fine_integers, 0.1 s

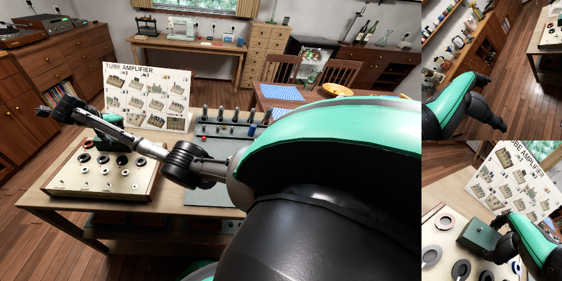R 650 -189 110, -2 -2 -100, 61 -79 1, 50, tips 15 15 124, 23 80 125, 7 80 125, -11 42 56, -22 41 51. L 310 414 395, 0 0 -100, -100 0 0, 96, tips 15 12 123, 21 -106 124, 4 -106 125, -13 -107 122, -28 -104 102. Base. Head -50 40. Camera 95 -65 553, 42 -58 -69, -76 -64 7
65015,-18882,11013,29604,10021,-396,5014,1474,1480,12439,2312,7970,12547,685,8018,12542,-1052,4241,5613,-2201,4146,5090,31025,41447,39487,22196,-22231,8,9600,1508,1201,12308,2110,-10566,12423,397,-10620,12530,-1255,-10690,12154,-2809,-10441,10220,0,0,0,-8759,7063

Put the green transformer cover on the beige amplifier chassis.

64928,-18943,10674,29609,10022,-412,3528,1730,4037,11889,2192,6719,12393,623,6707,12271,-1073,4263,5587,-2162,4145,5085,31007,41446,39489,22196,-22232,10,9600,1508,1201,12308,2110,-10566,12423,397,-10620,12530,-1255,-10690,12154,-2809,-10441,10220,5,8,2,-8759,7062
